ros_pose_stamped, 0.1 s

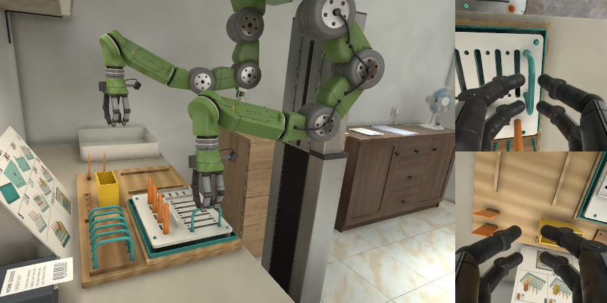R 520 -281 1052, 0 0 -100, -26 97 0, 21, tips 19 -18 147, 18 19 146, -18 18 147, -18 -19 146. L 352 155 909, 0 15 -99, 0 99 15, 14, tips 18 15 146, 18 -15 146, -18 -15 146, -18 15 146. Base. Camera 653 816 1274, -45 -85 -28, -89 45 7
right_pose: {position: {x: 0.5196, y: -0.2807, z: 1.0517}, orientation: {x: -0.130, y: 0.992, z: 0.000, w: 0.001}}
right_gripper: {position: 0.0211}
right_thumb: {thumb_x: 0.0187, thumb_y: -0.0183, thumb_z: 0.1467}
right_index: {index_x: 0.0184, index_y: 0.0188, index_z: 0.1464}
right_middle: {middle_x: -0.0184, middle_y: 0.0180, middle_z: 0.1467}
right_ring: {ring_x: -0.0184, ring_y: -0.0185, ring_z: 0.1465}
left_pose: {position: {x: 0.3522, y: 0.1554, z: 0.9093}, orientation: {x: -0.002, y: 0.997, z: 0.074, w: 0.001}}
left_gripper: {position: 0.0138}
left_thumb: {thumb_x: 0.0185, thumb_y: 0.0148, thumb_z: 0.1465}
left_index: {index_x: 0.0184, index_y: -0.0150, index_z: 0.1463}
left_middle: {middle_x: -0.0184, middle_y: -0.0148, middle_z: 0.1461}
left_ring: {ring_x: -0.0184, ring_y: 0.0148, ring_z: 0.1463}
base: {forward: 0.0000, left: 0.0000, turn_left: 0.000}

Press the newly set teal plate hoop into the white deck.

right_pose: {position: {x: 0.5198, y: -0.2808, z: 1.0516}, orientation: {x: -0.130, y: 0.992, z: 0.000, w: 0.001}}
right_index: {index_x: 0.0184, index_y: 0.0182, index_z: 0.1461}
right_middle: {middle_x: -0.0184, middle_y: 0.0175, middle_z: 0.1459}
right_ring: {ring_x: -0.0184, ring_y: -0.0186, ring_z: 0.1464}
left_pose: {position: {x: 0.3524, y: 0.1553, z: 0.9168}, orientation: {x: -0.002, y: 0.998, z: 0.059, w: 0.000}}
left_gripper: {position: 0.0062}
left_thumb: {thumb_x: 0.0184, thumb_y: 0.0098, thumb_z: 0.1465}
left_index: {index_x: 0.0184, index_y: -0.0110, index_z: 0.1463}
left_middle: {middle_x: -0.0184, middle_y: -0.0108, middle_z: 0.1461}
left_ring: {ring_x: -0.0184, ring_y: 0.0108, ring_z: 0.1463}
